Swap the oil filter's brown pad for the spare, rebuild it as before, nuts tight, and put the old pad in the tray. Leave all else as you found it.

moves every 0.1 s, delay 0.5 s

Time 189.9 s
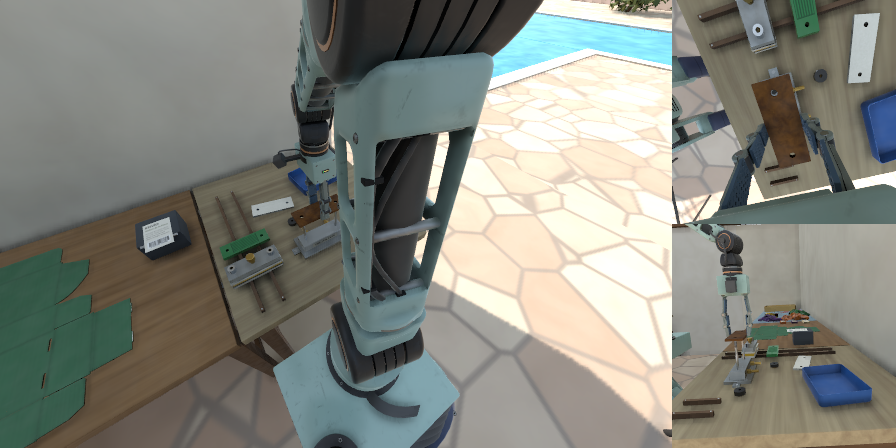C550 R485613363500600500446500584057e506500290

R492501563503498502500
R493501562504498502500e489524544
R492501563504498502500e489528545
R492504562503498502500
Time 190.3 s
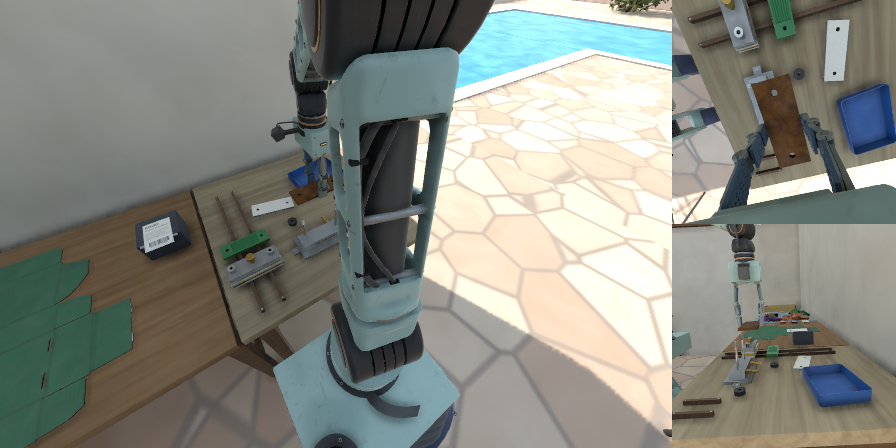C550 R483606379499600501444499583057e504502297

R493508561503498502500
R493516558504498502500
R493526554504497501500
R495536544503497501500
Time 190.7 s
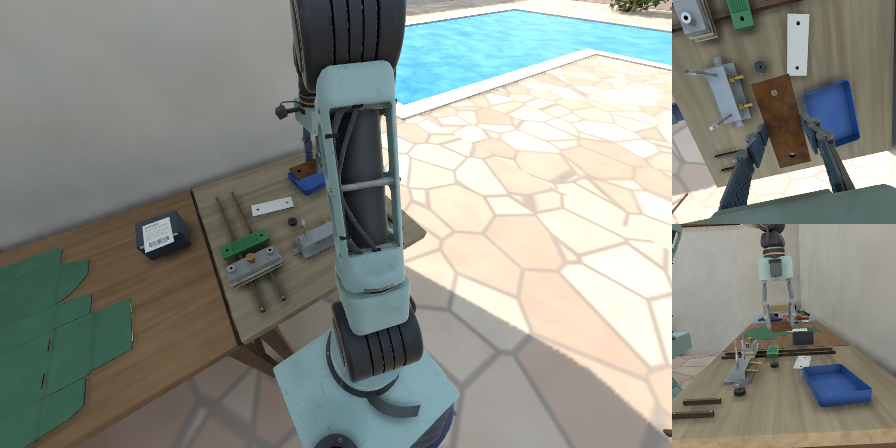C550 R479606407496600503442495581057e499511318

R496545530502498501500
R497543516502499501500
R499533506
R500521501501499500500
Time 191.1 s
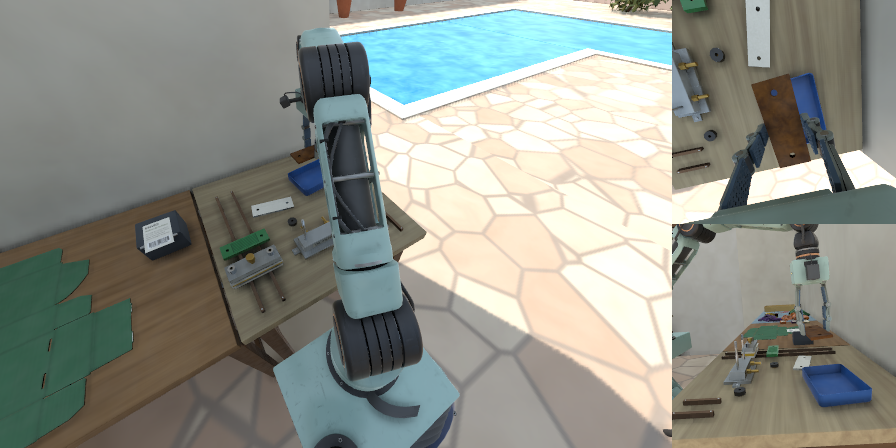C550 R476610430494600506439492579057e496530340

R500509500
hold
hold
hold
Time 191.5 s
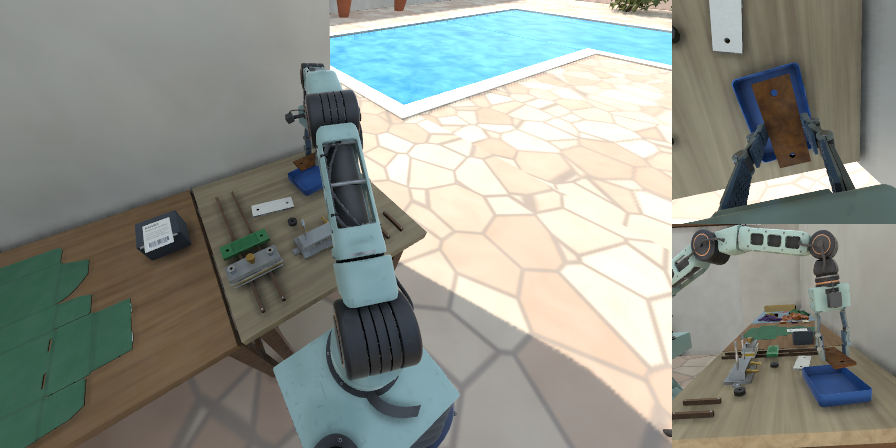C550 R474629444493599507437490577057e495548352

hold
R500509497
R500519493499500499500
R499527494498500498500
R499530496498500498500
